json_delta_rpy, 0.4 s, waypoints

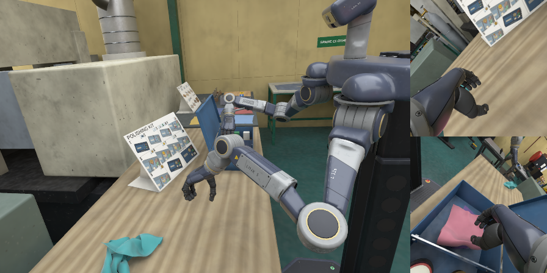R 459 -371 107, 0 0 -100, 4 100 0, 26, tips 15 26 125, 21 67 126, 4 67 125, -13 67 122, -28 69 109. L 525 181 128, 0 0 -100, -96 27 0, 52, tips 15 -13 124, 21 -80 125, 4 -81 125, -12 -81 122, -27 -83 110. Base. Camera 363 849 603, 18 -92 -35, -98 -17 -8

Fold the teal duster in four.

{"right": {"position": {"x": 3.2, "y": 26.2, "z": 51.6}, "rotation": {"roll": 0.1, "pitch": -0.2, "yaw": -22.1}, "thumb": {"thumb_x": 0.1, "thumb_y": -0.4, "thumb_z": -0.2}, "index": {"index_x": 0.0, "index_y": -0.2, "index_z": 0.0}, "middle": {"middle_x": 0.0, "middle_y": 0.6, "middle_z": -0.1}, "ring": {"ring_x": 0.0, "ring_y": 0.1, "ring_z": 0.0}, "little": {"little_x": 0.1, "little_y": 0.1, "little_z": 0.0}}, "left": {"position": {"x": 0.1, "y": 0.1, "z": -0.1}, "thumb": {"thumb_x": -0.1, "thumb_y": 0.0, "thumb_z": 0.0}, "index": {"index_x": 0.1, "index_y": -0.5, "index_z": 0.2}, "middle": {"middle_x": 0.0, "middle_y": -0.5, "middle_z": -0.3}, "ring": {"ring_x": 0.0, "ring_y": -0.1, "ring_z": 0.0}, "little": {"little_x": 0.1, "little_y": -0.2, "little_z": 0.0}}, "base": {"forward": 0.0, "left": 0.1, "turn_left": 0.0}}
